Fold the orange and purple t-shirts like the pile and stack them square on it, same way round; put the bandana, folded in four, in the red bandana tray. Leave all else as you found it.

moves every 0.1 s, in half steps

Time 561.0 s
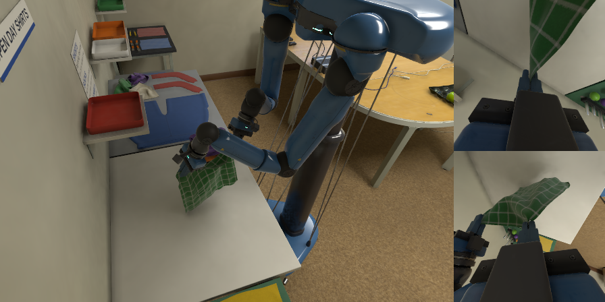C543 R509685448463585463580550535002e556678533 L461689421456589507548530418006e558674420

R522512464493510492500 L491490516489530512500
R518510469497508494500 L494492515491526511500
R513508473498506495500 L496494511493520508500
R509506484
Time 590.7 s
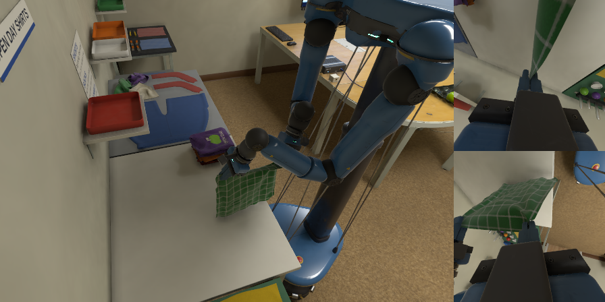C543 R556692436468587463586543526002e594678525 L500689416455589510532526409006e597674411

R498530515501500494500 L497522517497498498500
R494528522499498493500 L492524526497498498500
R491528529500498491500 L490526531497498496500
R489528533500498491500 L489526533497500496500
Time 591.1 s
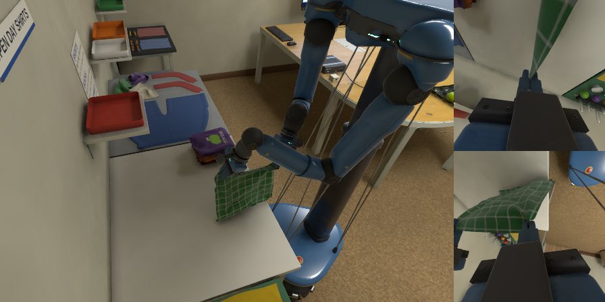C543 R554699441473589463588538527002e597677531 L498694422457590507534523409006e596674413

R489528535502498492500 L488528534497500498500
R489530535502498492500 L488530534497500498500
R488534537502498492500 L487532536499500497500
R488536537500500491500 L487534536499500497500
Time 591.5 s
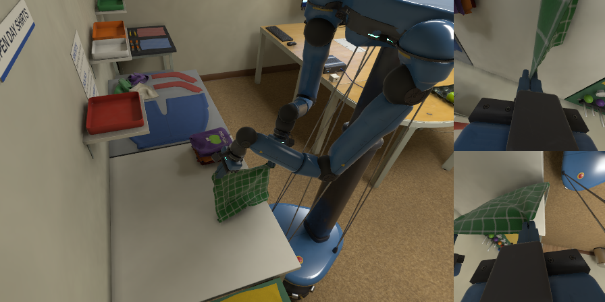C543 R552706449479591463590532529002e603675536 L495701430459591506534521408006e595674416

R488534537499500493500 L488534537499500497500
R488534537501498494500 L488534537499502497500
R488534537502498492500 L487534536499502497500
R487534539504500493500 L486532538
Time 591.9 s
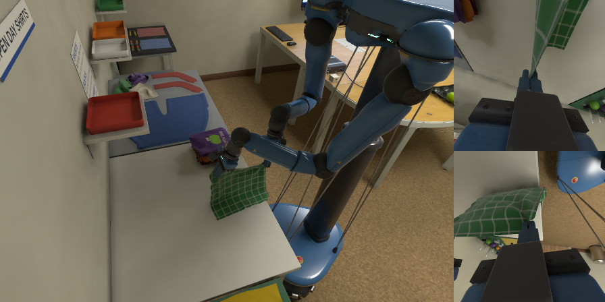C543 R549714457485592464592527530002e610673537 L493709438461592505534519408006e592673418

R487534539503500495500 L488532537
R488530537503498495500 L489530535498500499500
R490528534505498496500 L489528533
R490526534504500497500 L489526533
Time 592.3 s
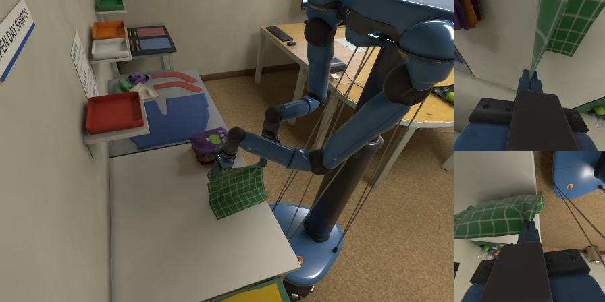C543 R546720465488593466592523531002e615673535 L490716446462592504534518408006e589671421

R490526534504500497500 L489526533
R490526534505500496500 L489526533
R490526534505500496500 L489526533
R489524533504500497500 L489524533498500499500
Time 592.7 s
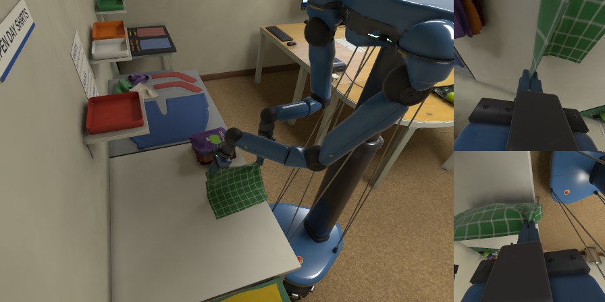C543 R544726472490594468593520532002e619672531 L488722453462592504534518408006e586670424

R490524534504500497500 L489524533
R490524534505500496500 L489526533
R490524534506500497500 L489524533
R491518529 L490520526
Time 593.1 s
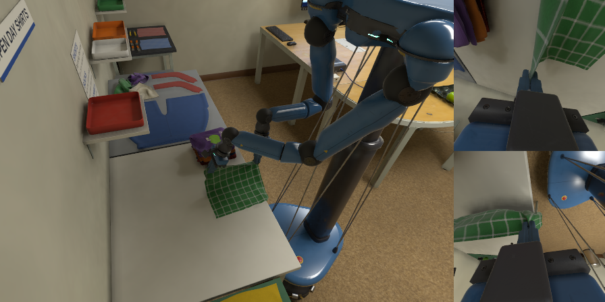C543 R542731480492595471593517532002e620673527 L485728460463593503534517408006e582667428

R493514521504500497500 L493514521
R496508511 L496506511
hold
L500500500
hold
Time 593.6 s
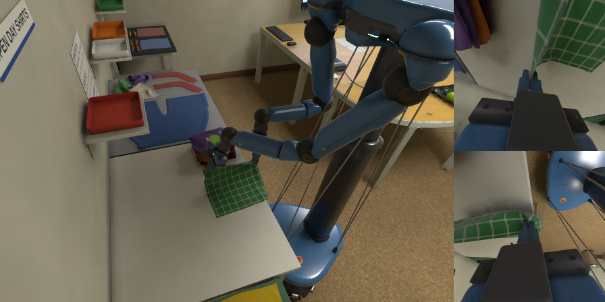C543 R541733482493596472593516532002e620673525 L485729462463593504534517408006e580665430

hold
hold
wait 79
R504496493502500501500 L503498490503500502500
R506492485505498503500 L507496479505500503500
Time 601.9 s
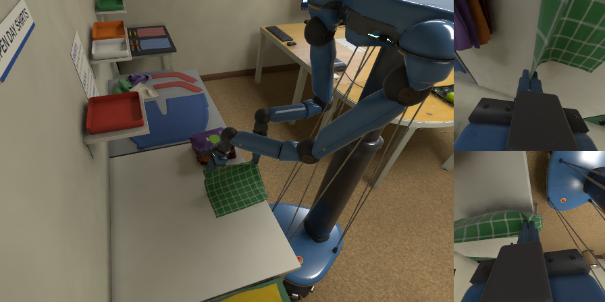C543 R541732481493596473593516532002e620673526 L485729462462592505534519408006e581666429

R510490478507498504500 L511496467510498503500
R511490472509500505500 L513498461511498504500
R513494468510500503500 L514498459511498504500
R511496467511498501500 L513498461512498502500
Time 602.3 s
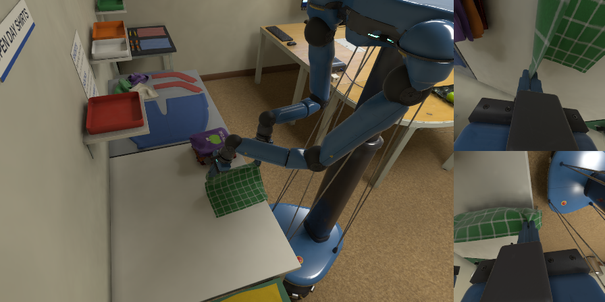C543 R543731475490597479592517534002e616673531 L488728454460591511535527410006e587670423

R513500468511498501500 L513502461514498503500
R514504467510498503500 L513506461513498505500
R514508467511498501500 L513510461511498504500
R514510467511500501500 L513512461511498504500
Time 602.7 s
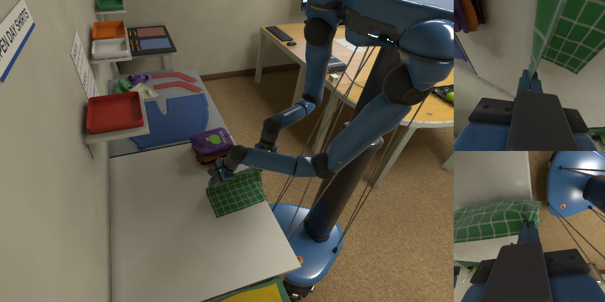C543 R546732468488598487592516537002e609675533 L491730445457588520535536414006e594673418

R512514466511500501500 L513514461511496504500
R514516467511498501500 L513518464510496503500
R513520468511498501500 L512522466510498503500
R512524470512498500500 L511524467508498502500
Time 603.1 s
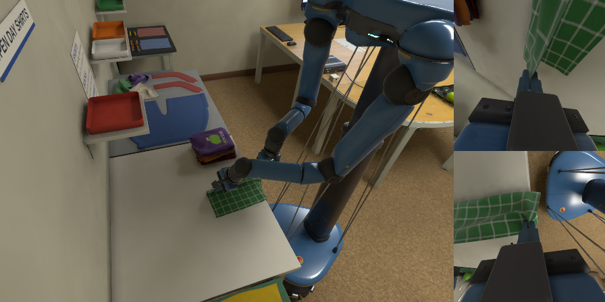C543 R548735461486599495591515539002e601676530 L493734437455585526536544418006e599675414

R511526472512500500500 L511526467508496502500
R511528472511500501500 L512530470508496502500
R511530476511500501500 L510530474506498501500
R510530478509500500500 L508528477506498501500
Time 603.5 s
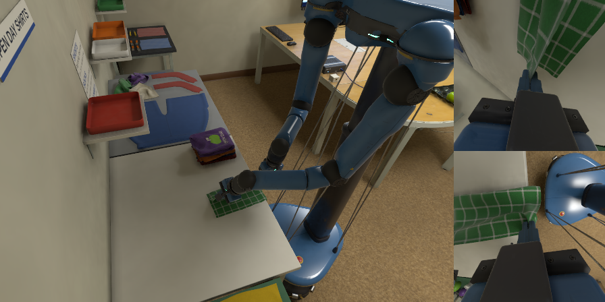C543 R551742454485599504591512540002e595678523 L496740431453583530537549421006e602676412

R508528482507500499500 L508528482
R507524483506500501500 L507526483503498502500
R506524485506500501500 L504524484503498502500
R508526486506500501500 L506526485504498500500
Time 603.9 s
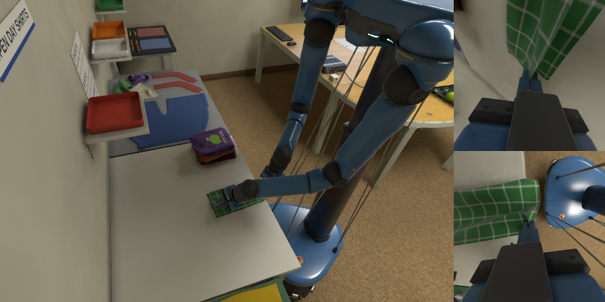C543 R552748451484598509591511540002e592678518 L497746427452581532538552424006e603676411

R507526488504500500500 L505526487
R506526490505500498500 L504526489502498501500
R504522493 L502522492502498501500
R503518495503500499500 L500518496
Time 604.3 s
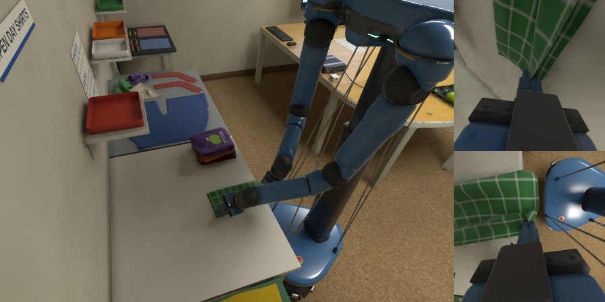C543 R553753448484598513591509541002e590678513 L498752424451581533539554425006e602676410

R503510499 L501510498
hold
hold
hold
R500500500
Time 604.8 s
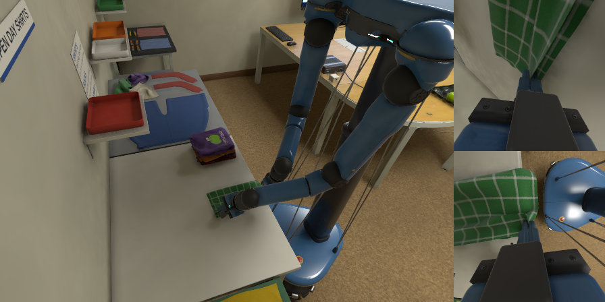C543 R553755448484598513591509541002e590678513 L499753424451581533539554425006e601676410

hold
hold
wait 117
R501490503498500499500 L499490502
R499482506497500501500 L497482505498500499500
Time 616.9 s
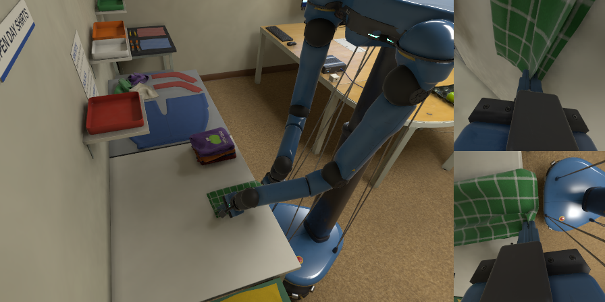C543 R553753448484598512591509541002e590678513 L498751424451581533539554425006e602676410

R497474510496500500500 L494474510497502498500
R495470513496500500500 L495470513494502499500
R494468515494500499500 L494468515494502499500
R495470518495500497500 L493470517495502497500
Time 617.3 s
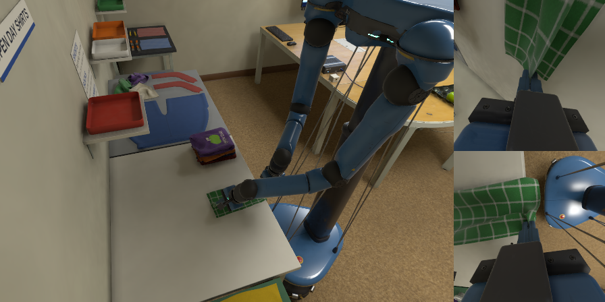C543 R552747451485598508591511540002e592678518 L497745427453583530538550423006e602676411

R493472521494500499500 L493470521493504496500
R492474523494500499500 L492472523492504498500
R491474527494498499500 L491474525492502498500
R491476529494498499500 L488474525492502498500
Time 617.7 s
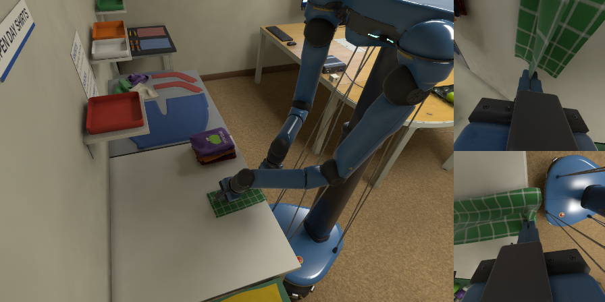C543 R550741456486599503591512540002e596678524 L495739433455585526538545419006e601676413

R490480531494500499500 L489476528492502498500
R489482533494500499500 L489480528494502499500
R489486535492498498500 L489484528494502499500
R488486534492498498500 L488484530492502498500
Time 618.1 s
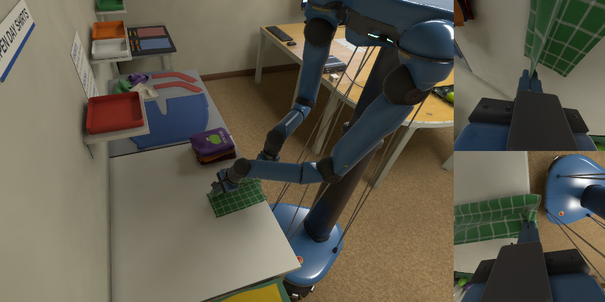C543 R547737464487599497591514540002e601676530 L493735439457587522537540416006e598675415

R488488534494498499500 L488486530491502500500
R489492535494498499500 L489488528493502501500
R491494532 L491490525494502499500
R493496524498500499500 L494492519
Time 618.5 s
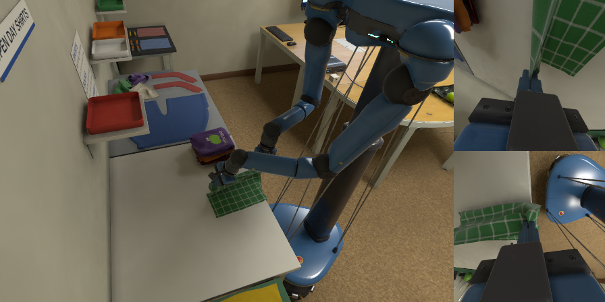C543 R545735471487599493590515540002e608675532 L491733445458589518536535414006e594673418

R497500514
hold
L498500499
hold
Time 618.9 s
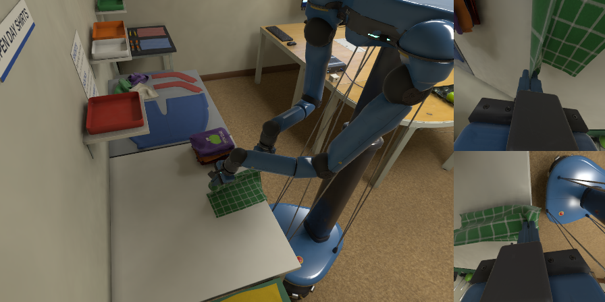C543 R544735472487599492590515540002e609675533 L491733446458589518536535413006e594673418

hold
hold
hold
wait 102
R504506493497500496500 L501502494
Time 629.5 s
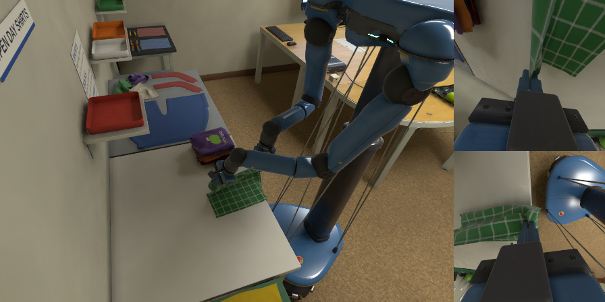C543 R545735472487599492590515540002e609675533 L491733446458589518536535413006e593673418

R506512485494500494500 L503506486502500501500
R509518480492500493500 L505510480503500502500
R511522476492500493500 L507514476503500502500
R511522472494500494500 L507516476506500501500
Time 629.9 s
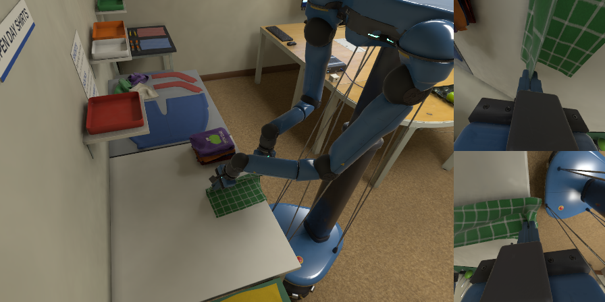C543 R546739467491599486591513539002e608675532 L492735442457588520536537414006e595674417

R513522473496500495500 L507518476506498501500
R512522475 L508518474505498503500
R512522475 L508518474505498503500
R512522475 L509520475506498501500
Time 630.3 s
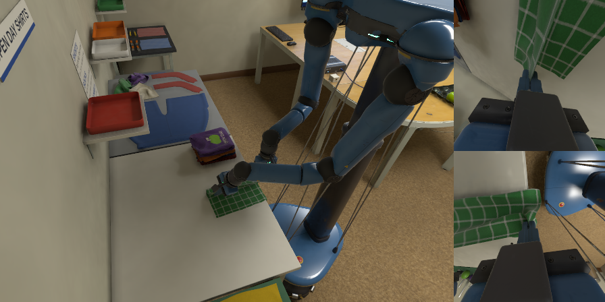C543 R548743461492599485591513539002e605676531 L494739437456586524536541417006e598675415

R511520476 L508520474508498502500
R511520476504500497500 L508520474508498502500
R513520477 L507520476508498502500
R513518477505500498500 L508522477505498503500
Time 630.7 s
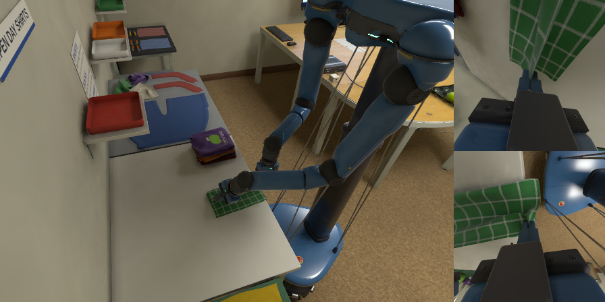C543 R550748456493599486591512539002e601677528 L496744431454584528537547420006e600675413

R512518479505500498500 L508522477505496503500
R511516481505500498500 L506520481506496501500
R509514480506500501500 L505518482506498501500
R510514483508500502500 L503516483505498503500
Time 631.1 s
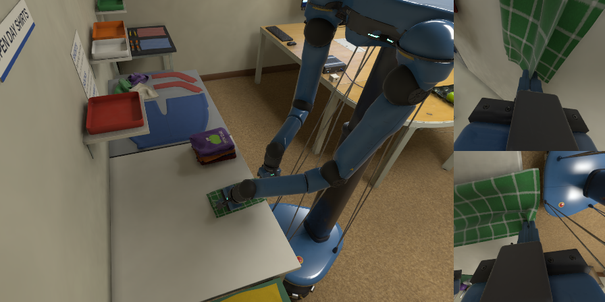C543 R552751452492599491591511539002e597678525 L497748428453583531538550422006e601676411

R510514483511500501500 L505518482505498503500
R508514482511500501500 L504516484505498503500
R508514482510500503500 L504516484504498500500
R508512486510500503500 L502514488
